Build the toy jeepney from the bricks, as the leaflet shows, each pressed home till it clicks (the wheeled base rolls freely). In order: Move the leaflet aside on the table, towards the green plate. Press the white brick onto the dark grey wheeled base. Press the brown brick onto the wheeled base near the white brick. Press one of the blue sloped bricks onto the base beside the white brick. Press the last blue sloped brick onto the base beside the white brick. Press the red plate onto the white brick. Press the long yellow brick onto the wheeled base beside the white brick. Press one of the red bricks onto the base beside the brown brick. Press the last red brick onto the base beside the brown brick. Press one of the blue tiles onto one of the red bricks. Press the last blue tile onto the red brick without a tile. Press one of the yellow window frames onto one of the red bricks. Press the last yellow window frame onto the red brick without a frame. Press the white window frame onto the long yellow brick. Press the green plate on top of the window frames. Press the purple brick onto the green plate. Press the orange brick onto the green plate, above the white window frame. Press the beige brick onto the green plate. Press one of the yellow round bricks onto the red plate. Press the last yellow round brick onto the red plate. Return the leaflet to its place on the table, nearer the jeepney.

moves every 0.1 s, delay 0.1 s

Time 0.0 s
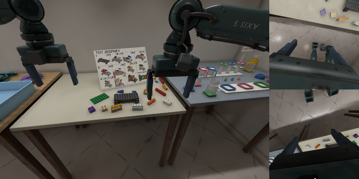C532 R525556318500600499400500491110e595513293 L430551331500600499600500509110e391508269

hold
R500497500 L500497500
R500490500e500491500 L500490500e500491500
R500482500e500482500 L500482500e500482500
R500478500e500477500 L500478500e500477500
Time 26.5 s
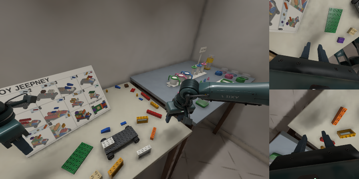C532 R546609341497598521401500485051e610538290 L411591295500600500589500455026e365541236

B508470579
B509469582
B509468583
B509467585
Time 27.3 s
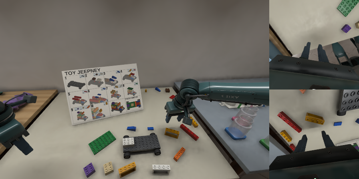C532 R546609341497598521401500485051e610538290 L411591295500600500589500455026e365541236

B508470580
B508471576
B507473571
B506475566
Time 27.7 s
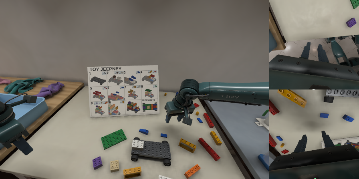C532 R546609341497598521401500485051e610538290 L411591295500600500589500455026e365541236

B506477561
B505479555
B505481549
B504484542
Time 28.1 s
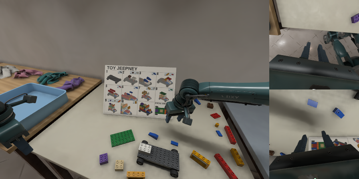C532 R546609341497598521401500485051e610538290 L411591295500600500589500455026e365541236

B503487534
B502490526
B501493519
B501496511
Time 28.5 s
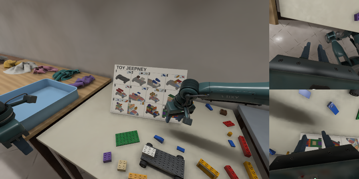C532 R546609341497598521401500485051e610538290 L411591295500600500589500455026e365541236

hold
hold
hold
hold
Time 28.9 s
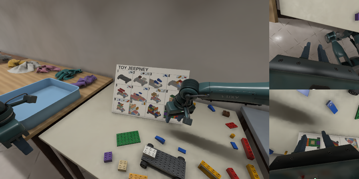C532 R546609341497598521401500485051e610538290 L411591295500600500589500455026e365541236

R522501507501505500500
R544501515502509500500
R555501518503512501500
R555501518504513500500
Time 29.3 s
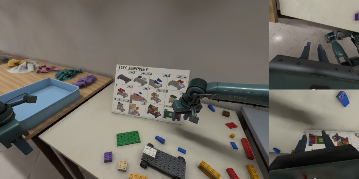C532 R560609346499597524400500496051e616540284 L411591295500600500589500455026e365541236

R554501518504513500500
R554501518504513499500
R554501517504514499500e509500486
R554501517504514499500
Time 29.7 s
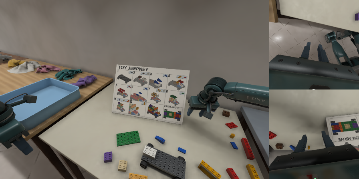C532 R583610354505596529401500516051e621541276 L411591295500600500589500455026e365541236

R554500518504513499500
R554501518504513499500
R554501517504513499500
R554501517503513498500
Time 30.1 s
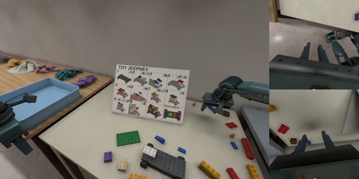C532 R607610362512594533406500535051e623543274 L411591295500600500589500455026e365540236

R554500517503513498500
R554500517504513498500
R554500517504512498500e493501513
R550501516503511498500
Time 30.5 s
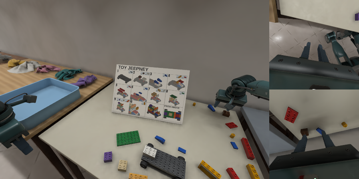C532 R630611369520592534414500552051e621544277 L411591295500600500589500455026e365541236

R531500510
R511500504501502499500
hold
hold
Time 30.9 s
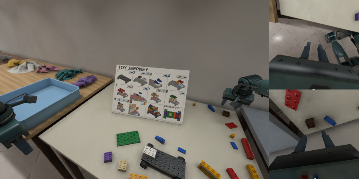C532 R638611372523591534417500557051e620545280 L411591295500600500589500455026e365541236

hold
hold
R500513495
R501525490
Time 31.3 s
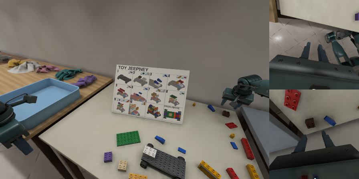C532 R638613371523591534417500556051e620545279 L411591295500600500589500455026e365541236

R502529492
R501524497
R499516500
R500508500
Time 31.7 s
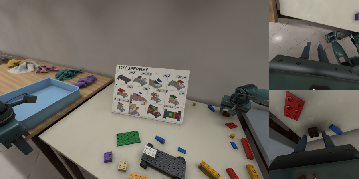C532 R638623369523591534417500556051e620548279 L411591295500600500589500455026e365541236

hold
hold
R500500501500499500460
R500500501500500500460
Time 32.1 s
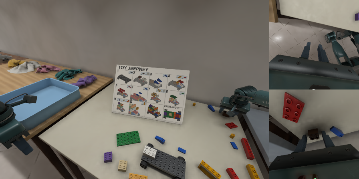C532 R638624369523591534417500556047e620549279 L411591295500600500589500455026e365541236

R500500500500500500460
R499499500500500500462
R500499500
R500500500
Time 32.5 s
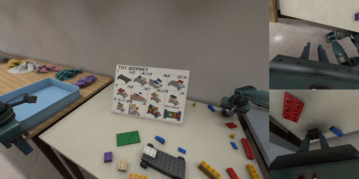C532 R638623369523591534417500556031e620549279 L411591295500600500589500455026e365541236

hold
hold
hold
R488490491500512500500
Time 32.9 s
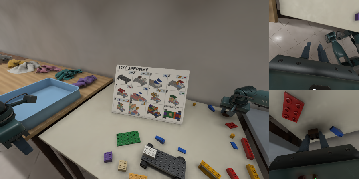C532 R638624369523591534417500556031e620549279 L411591295500600500589500455026e365541236

R475481482500524500500
R466482475500531500500
R462490472500534500500
R460495471500536500500e495493507
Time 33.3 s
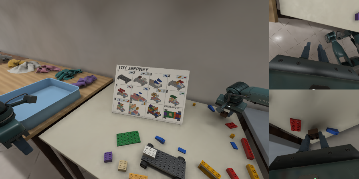C532 R625617360535591522446500584031e621545277 L411591295500600500589500455026e365541236

R459496471500535500500e492494512
R457496470500535500500e490494514
R457497470500536500500
R457497470499535500500
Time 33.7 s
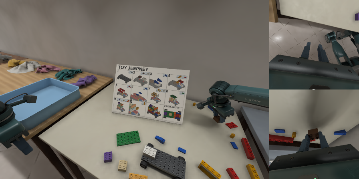C532 R608615347542591503495499600031e618542282 L411591295500600500589500455026e365540236

R456497470499535501500
R456498470500535501500
R455498470500536500500
R454498470499535500500
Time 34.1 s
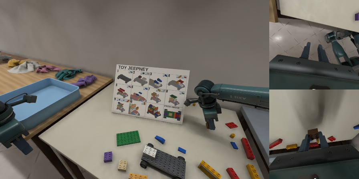C532 R589614334538591482545499590031e613542287 L411591295500600500589500455026e365540236

R454498471500535500500
R455498472500535500500
R454498472500535501500e494500506
R454498472500535501500e497499503
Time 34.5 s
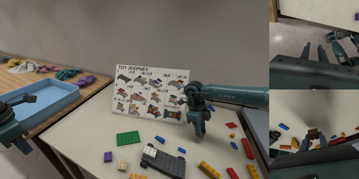C532 R568613320522591464586500551031e610544291 L411591295500600500589500455026e365541236

R454497472500536500500e498500502
R454498473500535500500e498502502
R453498474500535501500
R453498474500535501500
